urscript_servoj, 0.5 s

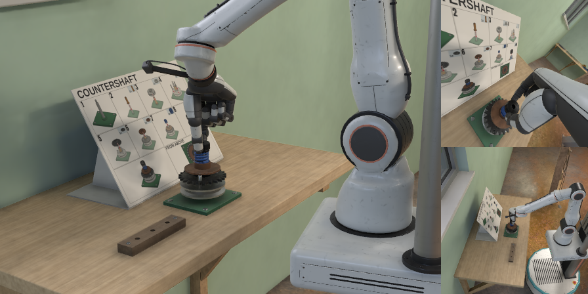R joints 7 0 126 -64 62 88, 501 -179 152, 3 -1 -100, 15 -99 1, 18, tips 21 40 176, 23 95 178, 9 64 89, -15 61 80, -31 59 73. Torso joints 491. Base. Camera -124 1343 652, 34 -89 -30, -94 -35 -2
servoj([0.1203, -0.0055, 2.1911, -1.1174, 1.0762, 1.5331])
rq_move(221)
set_thumb([0.021, 0.040, 0.176])
set_index([0.023, 0.095, 0.178])
set_middle([0.009, 0.064, 0.089])
set_ring([-0.015, 0.061, 0.080])
set_little([-0.031, 0.059, 0.073])
set_torso([0.491])
set_base([0.000, 0.000, 0.0000])

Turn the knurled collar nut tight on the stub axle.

servoj([0.0950, 0.1912, 1.9500, -1.0943, 1.5258, 1.7310])
rq_move(249)
set_thumb([0.029, 0.073, 0.165])
set_index([0.027, 0.060, 0.166])
set_ring([-0.015, 0.061, 0.079])
set_little([-0.030, 0.059, 0.073])
set_base([0.000, 0.000, 0.0004])
